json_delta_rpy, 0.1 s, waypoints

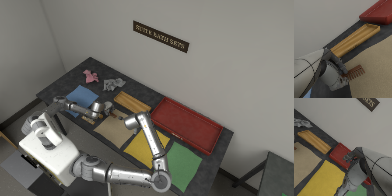R 479 -295 330, 0 0 -100, 100 0 0, 104, tips 9 -10 133, 25 112 135, 7 113 135, -11 113 131. L 595 74 60, 3 0 -100, -100 -4 -3, 13, tips 16 -34 134, 24 -58 134, 7 -67 135, -11 -46 60. Base. Camera -98 -641 1433, 56 30 -77, 53 -85 6

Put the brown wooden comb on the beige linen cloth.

{"right": {"position": {"x": 0.0, "y": 0.2, "z": 0.2}, "rotation": {"roll": 0.0, "pitch": -0.1, "yaw": 0.0}}, "left": {"position": {"x": -35.8, "y": -93.4, "z": -10.0}, "rotation": {"roll": -0.1, "pitch": 0.1, "yaw": 1.3}, "grip": 0.01, "thumb": {"thumb_x": -0.2, "thumb_y": -6.7, "thumb_z": -1.8}, "index": {"index_x": 0.0, "index_y": 0.2, "index_z": -0.1}, "middle": {"middle_x": -0.3, "middle_y": 6.0, "middle_z": -2.5}, "ring": {"ring_x": 0.0, "ring_y": 0.1, "ring_z": 0.6}}, "base": {"forward": -0.1, "left": -0.6, "turn_left": 0.0}}
